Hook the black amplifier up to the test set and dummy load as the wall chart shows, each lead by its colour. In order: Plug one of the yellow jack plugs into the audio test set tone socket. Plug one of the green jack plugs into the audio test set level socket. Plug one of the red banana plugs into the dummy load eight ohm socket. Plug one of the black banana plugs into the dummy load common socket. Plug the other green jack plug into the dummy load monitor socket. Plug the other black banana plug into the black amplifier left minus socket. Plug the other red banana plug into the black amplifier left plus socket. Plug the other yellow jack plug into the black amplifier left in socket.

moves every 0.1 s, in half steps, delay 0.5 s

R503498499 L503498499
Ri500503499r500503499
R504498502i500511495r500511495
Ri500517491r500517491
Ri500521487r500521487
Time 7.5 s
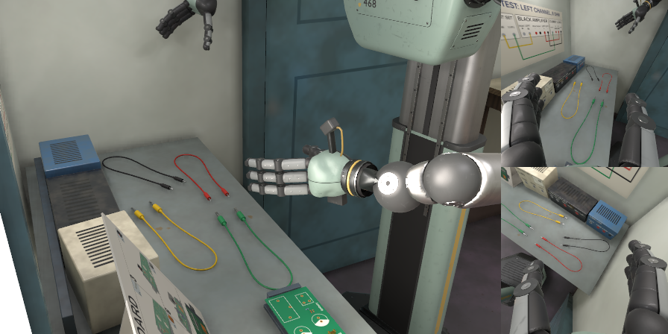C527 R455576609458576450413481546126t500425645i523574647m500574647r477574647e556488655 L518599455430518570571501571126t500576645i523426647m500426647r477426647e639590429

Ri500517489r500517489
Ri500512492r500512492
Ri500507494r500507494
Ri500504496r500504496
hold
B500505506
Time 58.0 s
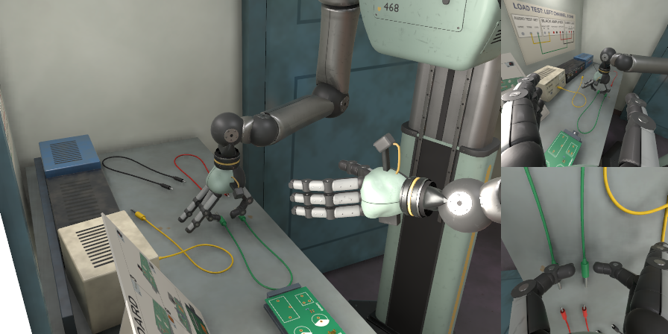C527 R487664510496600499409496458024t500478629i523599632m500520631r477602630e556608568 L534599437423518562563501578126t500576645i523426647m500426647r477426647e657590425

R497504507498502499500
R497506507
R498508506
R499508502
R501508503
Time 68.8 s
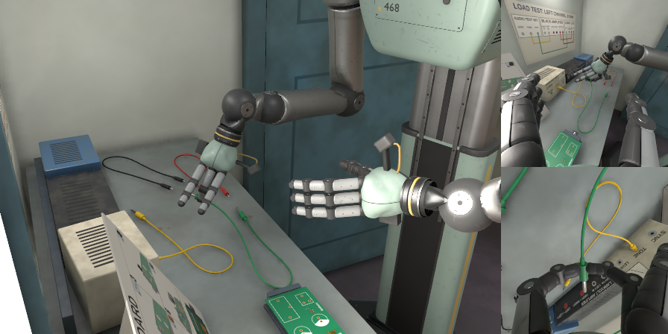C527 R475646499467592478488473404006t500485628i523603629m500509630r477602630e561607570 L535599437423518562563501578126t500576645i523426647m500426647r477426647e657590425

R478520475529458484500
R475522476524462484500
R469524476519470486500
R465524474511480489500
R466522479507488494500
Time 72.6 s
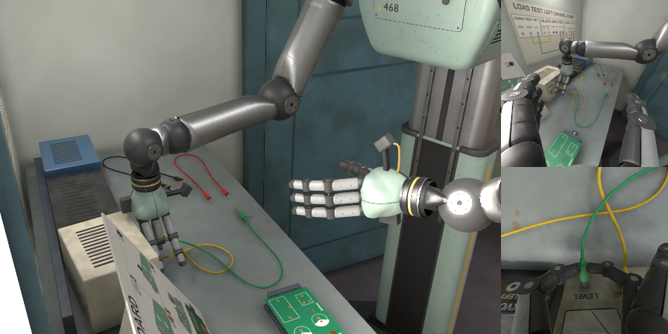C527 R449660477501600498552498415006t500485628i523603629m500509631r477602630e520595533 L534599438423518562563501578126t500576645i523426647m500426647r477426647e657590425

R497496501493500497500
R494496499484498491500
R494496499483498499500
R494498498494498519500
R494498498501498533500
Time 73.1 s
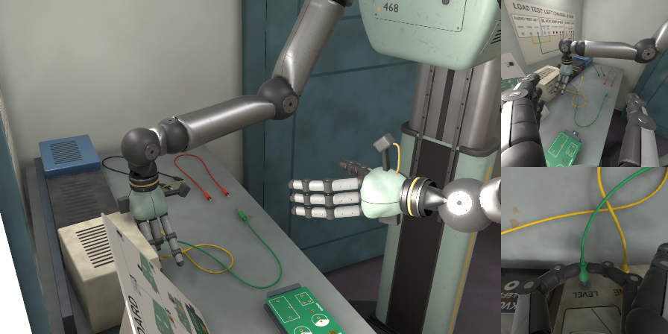C527 R449660477501600498552498415006t500485628i523603629m500509631r477602630e519595533 L534599438424518562563501578126t500576645i523426647m500426647r477426647e657590425

R495496496503498538500
R495496496494498534500
R493496495477498523500
R492494494467498516500
R492492492463498515500
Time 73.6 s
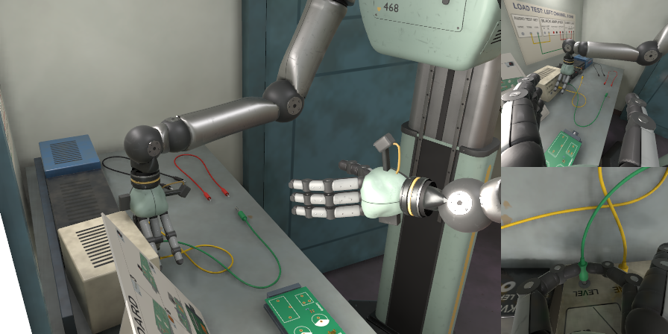C527 R448660477496599491554495416006t500485629i523603629m500509631r477602630e522597534 L534599438424518562563501578126t500576645i523426647m500426647r477426647e657590425

R492494494472498521500
R492494492489498532500
R494494493504498536500
R492496492516496533500
R492496492513496516500
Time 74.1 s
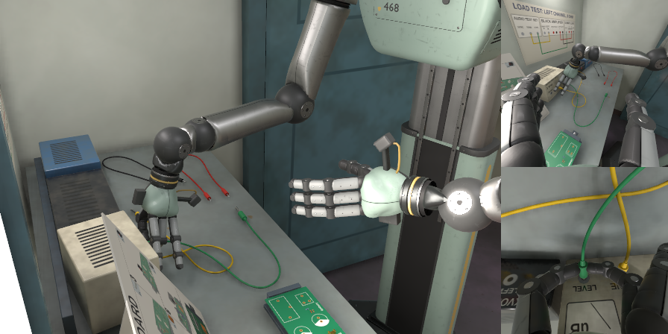C527 R447660476472592473556493417007t500485629i523603629m500510631r477602630e533604548 L534599438424518562563501578126t500576645i523426647m500426647r477426647e657590425

R491494492497498492500
R491492492483500478500
R494492493478500480500
R495494496488498493500
R496496494509498508500
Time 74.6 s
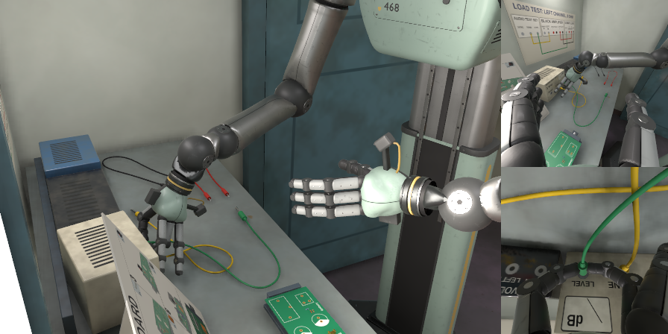C527 R445660476451584475558509419008t500485629i523603629m500510631r477602630e530604560 L534599438423518562563501578126t500576645i523426647m500426647r477426647e657590425

R494496493525500517500
R494498493527500518500
R494498493
R492494492489498495500
R492492492474498485500
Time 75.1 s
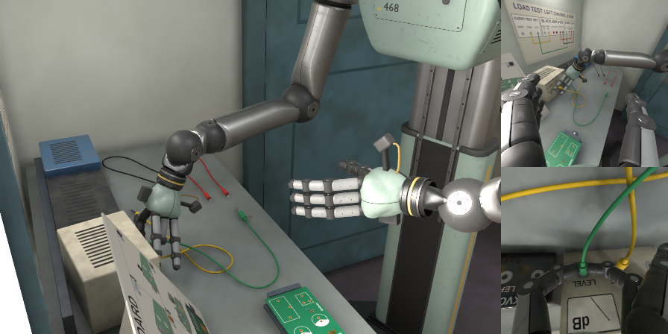C527 R445660475460587470558498418008t500484629i523603629m500510631r477602630e532605555 L534599438423518562563501578126t500576645i523426647m500426647r477426647e657590425

R493494495470498483500
R494494493483500493500
R495496491509500508500
R495496491525498517500
R494496493527498518500
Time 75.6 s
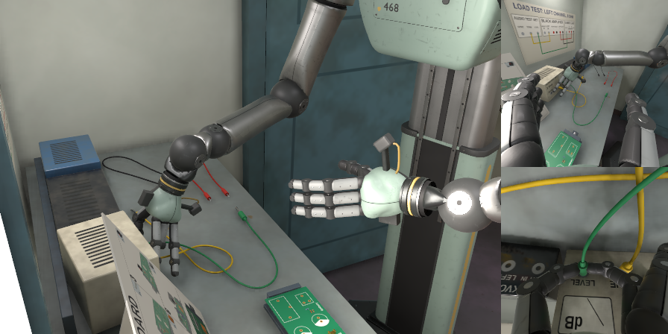C527 R444660475459587473558502418008t500485629i523603629m500510631r477602630e530604555 L534599438424518562563501578126t500576645i523426647m500426647r477426647e657590425

R493498495521500513500
hold
hold
hold
R500500500500500500500t500513492m500480487r500499501
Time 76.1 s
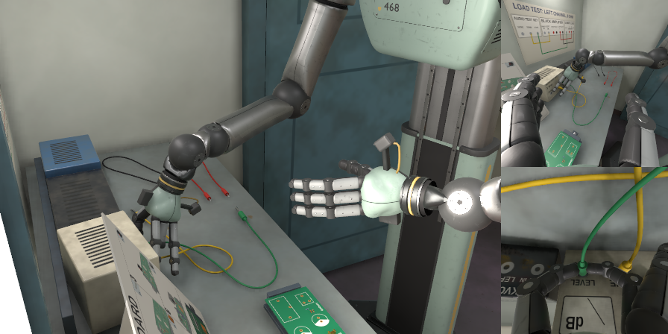C527 R444660475456587477558509419008t500484629i523603629m500509630r477602630e528604556 L534599438423518562563501578126t500576645i523426647m500426647r477426647e657590425

R498498499t500505497m500492496r500499500
R495498496499498502500t500499500m500499500r500501500
Rm500501500
R496498498t500499500r500501499
Rt500499500m500502500r500499501
R498498499500502500500t500497500m500503500r500500501
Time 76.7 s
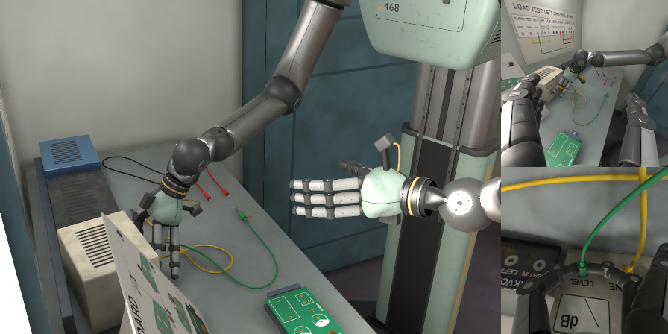C527 R444660474452586483557516419008t500484630i523603629m500509630r477601630e523602557 L534599437423518562563501578126t500576645i523426647m500426647r477426647e657590425

Rt500493500m500509500
Rt500492499m500510500r500501499
Rt500496499m500507500
Rt500500499r500504496
Rt500502500r500504496
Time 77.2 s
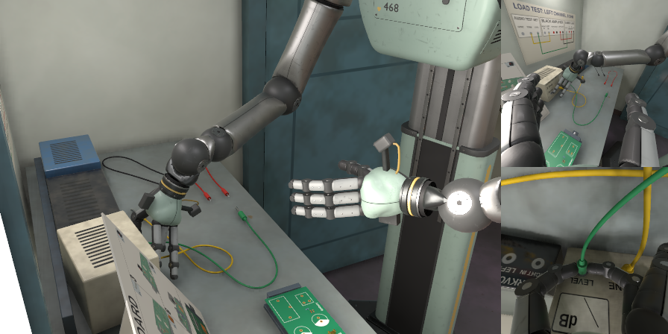C527 R443660474452586482558517420012t500482629i523603629m500511630r477602630e523602558 L534599438423518562563501578126t500576645i523426647m500426647r477426647e657590425

Rm500503501r500504496
R502498501r500502498
R504500502r500502498
R506500502t500501500m500503501
R507498503
R510496507
R514492508r500501499
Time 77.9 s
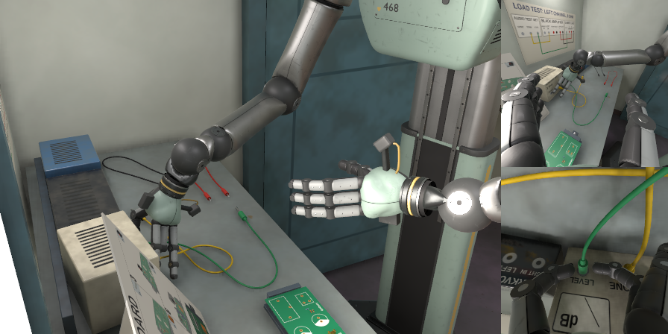C527 R443660474452586482558517421024t500477629i523603629m500519630r477603629e523602558 L534599438424518562563501578126t500576645i523426647m500426647r477426647e657590425

R521482511498500499500
R528472516496500498500m500499500
R539456521493498495500r500501499
R545440521490496493500
R542422520488496493500
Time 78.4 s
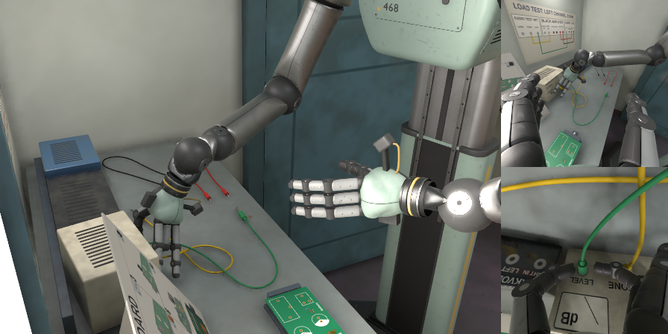C527 R445659475452586483558516420025t500478629i523603629m500521631r477603629e524602559 L534599437423518562563501578126t500576645i523426647m500426647r477426647e657590425

R532406518488496493500
R519394512489498495500
R508388508492500499500
R501394503496500500500
R499410502496498498500
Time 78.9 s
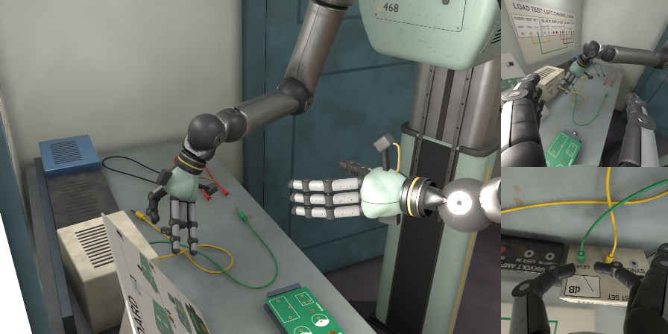C527 R454647479455586476560509420024t500478629i523603629m500521631r477602630e532605565 L534599438424518562563501578126t500576645i523426647m500426647r477426647e657590425

R500434500
R500458500498500499500
R499478502
hold
hold
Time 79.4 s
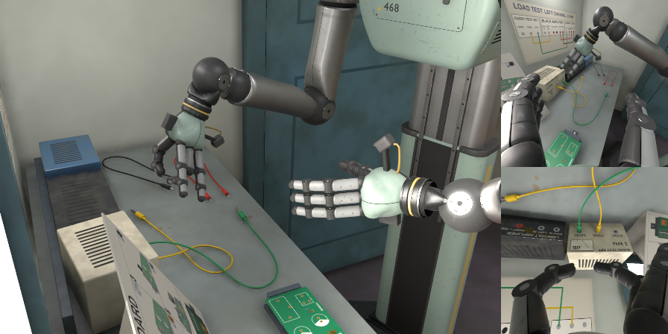C527 R457617482458585468562500421024t500478629i523603629m500520631r477602630e545607550 L534599437424518562563501578126t500576645i523426647m500426647r477426647e657590425

hold
hold
B496495502
B489487504
B481478507
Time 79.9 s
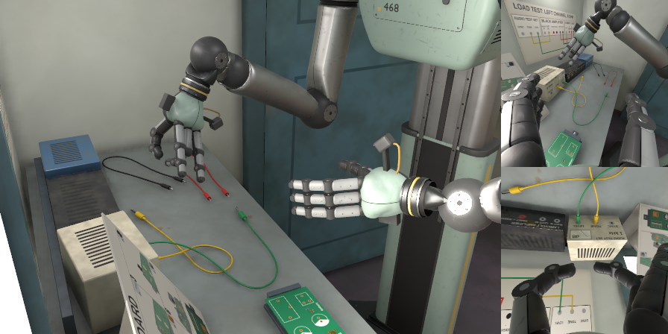C527 R457612481459585467562500421024t500478629i523603629m500520631r477602630e544606546 L534599438424518562563501578126t500576645i523426647m500426647r477426647e657590425

B475470509
B469463511
B464458513
B461453515
B460451516
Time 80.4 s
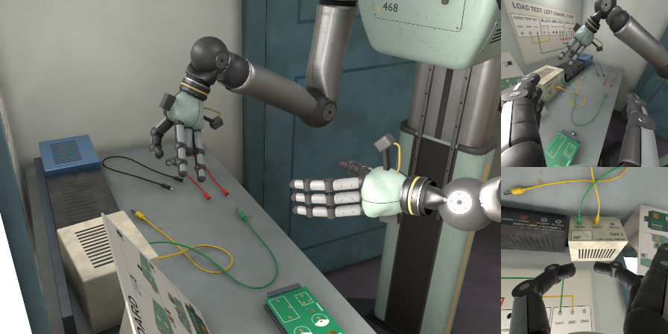C527 R458612485459585467563500422024t500478629i523603629m500520631r477602630e544606552 L535599442423518561562500578126t500576645i523426647m500426647r477426647e658590432

B459450516
B460452515
B463455514
B466459513
B472466511
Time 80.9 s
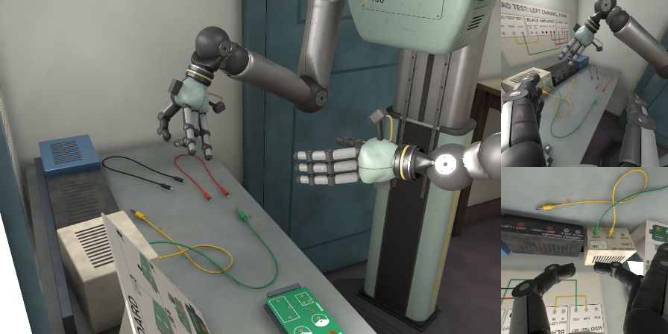C527 R458612509461585465567500425024t500478629i523603629m500520631r477602630e541606580 L538599471420518557558501582126t500576645i523426647m500426647r477426647e661590466

B478474508
B485483505
B492491503
hold
hold
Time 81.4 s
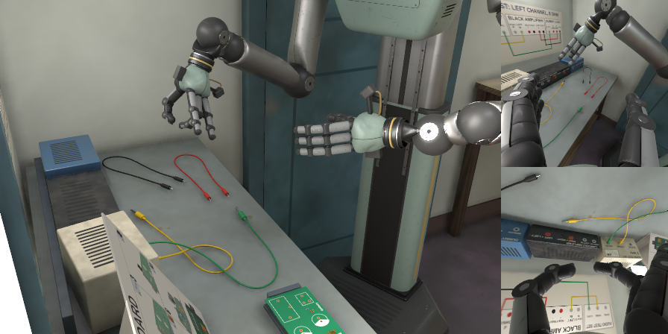C527 R457612533463585462570499429024t500478629i523603629m500520631r477602630e536606607 L539599498417518552553501584126t500576645i523426647m500426647r477426647e662590499

hold
hold
hold
hold
hold
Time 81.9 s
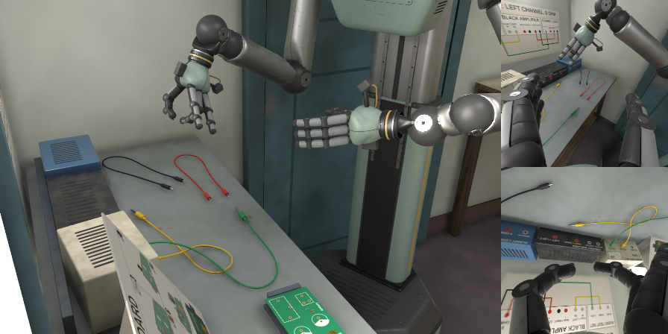C527 R457612537463585462571500430024t500478629i523603629m500520631r477602630e535606612 L539599503416518552553500585126t500576645i523426647m500426647r477426647e662590506

hold
hold
hold
R501504503 L501504503
R501516503e498518499 L501516503e498518499
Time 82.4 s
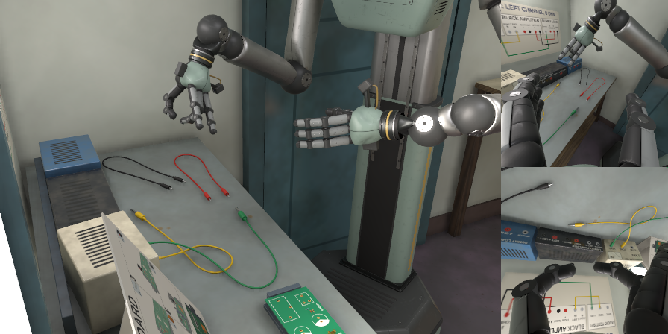C527 R458612537463585462571500430024t500478629i523603629m500520631r477602630e536606613 L539599503416518552553501585126t500576645i523426647m500426647r477426647e663590506

R501532503e499536497 L501532503e498536499
R499546502e498544499 L499544502e498544499
R499550502e500542504 L499550502e498542499
R501546503e498540504 L501546503e498542499
R501538503e498540499 L501538503e498540499
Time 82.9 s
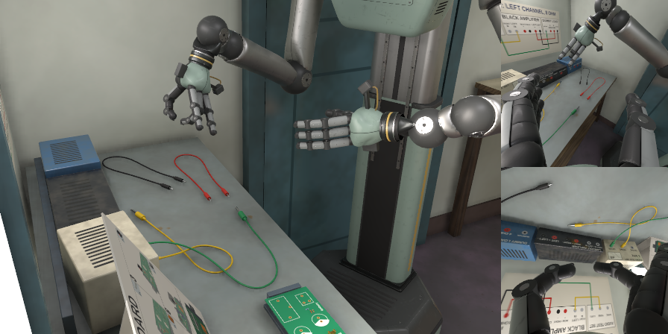C527 R458614537463585462571500430024t500478629i523603629m500520631r477602630e536608613 L539601503416518552553501585126t500576645i523426647m500426647r477426647e663591506

R501536503e497540497 L501536503e498540499
R501528503e497538492 L501528503e497540497
R501516503e497526492 L501514503e497528497
L499502502
hold
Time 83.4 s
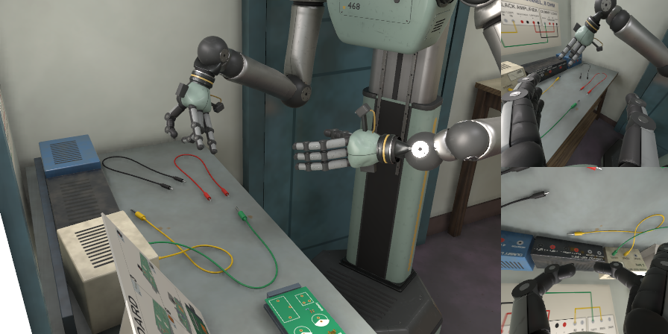C527 R457627537463585462571500430024t500478629i523603629m500520631r477602630e536619614 L539614503416518552553501585126t500576645i523426647m500426647r477426647e663603506

hold
R499500502
hold
R501498503500498500500
R504496506503494503500
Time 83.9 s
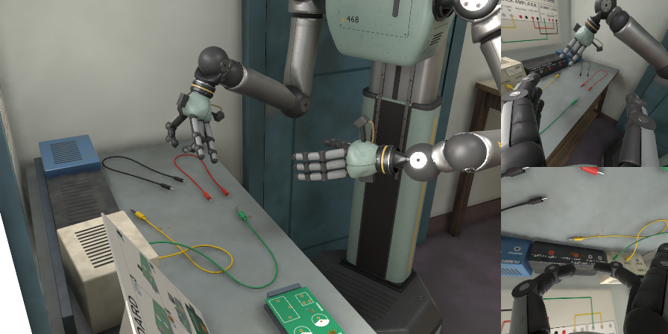C527 R458630537463585462571500430024t500478629i523603629m500520631r477602630e536625612 L539618503416518552553501585126t500576645i523426647m500426647r477426647e663609506

R509496508508486508500e495502511
R514494513511478509500e496502514
R520494515514470513500e501502513
R524492515518462514500e501502518
R530492517522456516500e500502520
R533490519521454518500e502502520
